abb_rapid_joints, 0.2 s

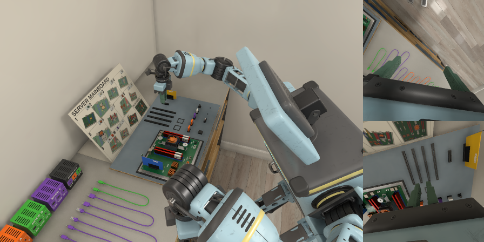R joints 118 74 -74 85 -91 104 40, 487 -541 139, 0 0 -100, -49 -87 -1, 16. L joints 155 33 -102 83 119 -101 50, 525 199 300, 0 0 -100, 0 100 0, 110. Torso joints 377. Base. Camera 585 462 947, -14 -71 -69, -98 18 0
T_ROB_R: MoveAbsJ [117.7,74.3,-74.3,84.7,-91.5,104.0,39.8], vmax, fine, tool0;
T_ROB_R: g_MoveTo 15.8;
T_ROB_L: MoveAbsJ [155.0,33.3,-102.4,83.4,118.6,-101.1,49.7], vmax, fine, tool0;
T_ROB_L: g_MoveTo 110.0;
Set_torso [376.7];
Set_base [0.0,0.0,0.0];

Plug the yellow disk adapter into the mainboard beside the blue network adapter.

T_ROB_R: MoveAbsJ [117.3,77.3,-73.4,78.1,-93.5,104.3,29.9], vmax, fine, tool0;
Set_base [-0.1,-0.1,0.0];
